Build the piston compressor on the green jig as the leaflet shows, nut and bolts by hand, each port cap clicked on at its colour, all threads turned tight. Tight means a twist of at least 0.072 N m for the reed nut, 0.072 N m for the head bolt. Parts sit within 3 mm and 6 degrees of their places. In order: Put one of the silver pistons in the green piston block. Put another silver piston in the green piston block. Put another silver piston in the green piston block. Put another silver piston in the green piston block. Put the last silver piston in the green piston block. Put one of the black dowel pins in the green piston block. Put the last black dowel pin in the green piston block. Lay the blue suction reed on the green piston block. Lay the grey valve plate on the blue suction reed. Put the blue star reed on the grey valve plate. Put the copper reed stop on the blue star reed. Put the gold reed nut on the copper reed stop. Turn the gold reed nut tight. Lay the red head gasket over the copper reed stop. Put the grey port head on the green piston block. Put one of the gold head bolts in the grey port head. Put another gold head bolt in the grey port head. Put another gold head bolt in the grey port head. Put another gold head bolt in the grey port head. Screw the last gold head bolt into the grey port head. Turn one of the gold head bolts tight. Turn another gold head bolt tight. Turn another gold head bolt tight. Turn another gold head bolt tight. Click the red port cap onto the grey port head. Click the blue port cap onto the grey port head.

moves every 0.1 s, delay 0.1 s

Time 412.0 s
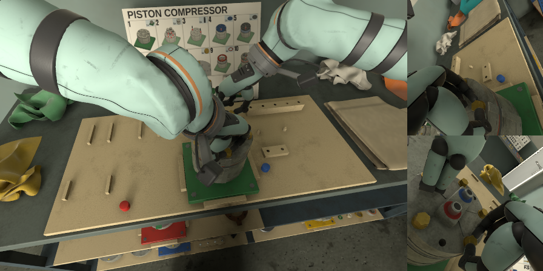C552 R515569325501600500400501497003t515526590i516548591m505536556e599530289 L512569300499600500414499450004t515474590i516451590m505463559e422500287 E499537

R501499498501550500500 L501499500500551500500
R501498498501540501500t500503499i500497499 L501499499499541499500t500497499i500503499
R500498498500522501500t500500501i500499500m500500501 L500499499499523499500t500501499i500500499m500500502
R499498498500496500500t500499500i500501500 L500499499500496499500i500499499m500500502
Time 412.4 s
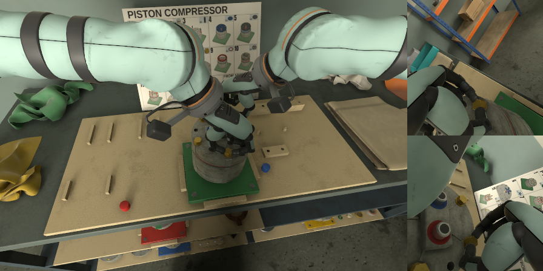C552 R516569326500600500422500563003t514526590i515548591m505536554e603519284 L513569300499600501402499519003t515473590i516452591m506463557e419520295 E499537

R498499498500467500500t500498500i500502500 L499499500500467500500t499502500i500498499
R499499499500452500500t500497500i500502499 L498498500500452500500t499503501i500498500
R499499499500448501500t500497500i500503499 L498498498500448500500t499502500
R498499499500448501500t500501500i500495500m500500507 L498498498500448500500t500495500i499499501m500500504
